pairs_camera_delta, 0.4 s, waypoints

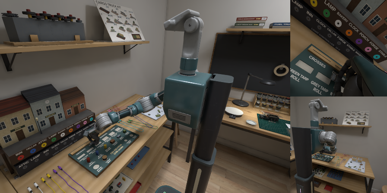R -321 291 884, -2 91 41, -83 -24 50, 4, tips 17 33 106, 18 59 108, 7 45 64, -10 42 57, -22 41 52. Base. Camera 680, 2 -91 -40

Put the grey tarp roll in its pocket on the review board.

position x=-16 y=+25 z=-13 rotation rx=-0.2 ry=+0.0 rz=+0.2 grip=-4 thumb thumb_x=+0 thumb_y=+3 thumb_z=-2 index index_x=+1 index_y=-4 index_z=-2 middle middle_x=+0 middle_y=+0 middle_z=+0 ring ring_x=+0 ring_y=+0 ring_z=+0 little little_x=+0 little_y=+0 little_z=+0 | base forward=+0 left=+0 turn_left=+0.0
